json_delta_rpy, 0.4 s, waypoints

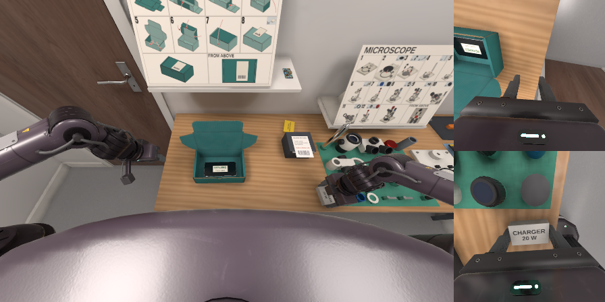R 276 -420 16, 0 0 -100, -100 -9 0, 76. L 383 269 146, 26 -13 -96, -1 99 -14, 39. Base. Head 0 60. Camera 120 -1 668, 50 0 -87, 0 -100 0

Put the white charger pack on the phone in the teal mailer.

{"right": {"position": {"x": 0.0, "y": 0.5, "z": 20.7}, "grip": 0.66}, "base": {"forward": 0.0, "left": 0.1, "turn_left": 0.0}, "head": {"pan": -0.1, "tilt": 0.0}}
